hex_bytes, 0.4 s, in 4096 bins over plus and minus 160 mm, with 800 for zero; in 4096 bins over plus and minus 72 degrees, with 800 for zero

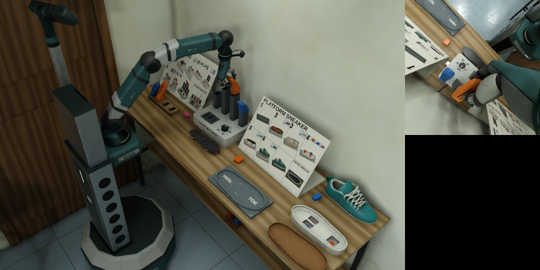R 121 1057 1624, 48 80 36, -64 60 -48, 22, tips 15 28 124, 21 65 126, 4 65 125. Base. Camera 1370, -1 66 76, 100 2 0

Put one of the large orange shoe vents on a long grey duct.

7FA86A883800800800EC2800800800800800800800800800800800800
